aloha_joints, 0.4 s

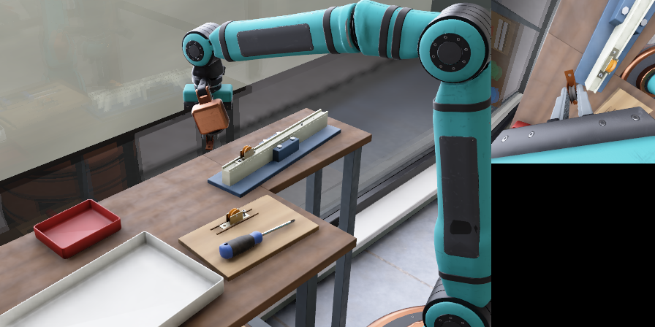R joints -23 5 100 0 75 -117, 652 248 129, 0 -1 -100, -64 -77 0, 15. Camera -470 968 817, 70 -51 -50, -60 -80 -1
[-0.399, 0.086, 1.738, -0.008, 1.315, -2.044, 0.14]

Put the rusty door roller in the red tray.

[-0.588, 0.188, 1.612, 0.001, 1.341, -2.176, 0.00]
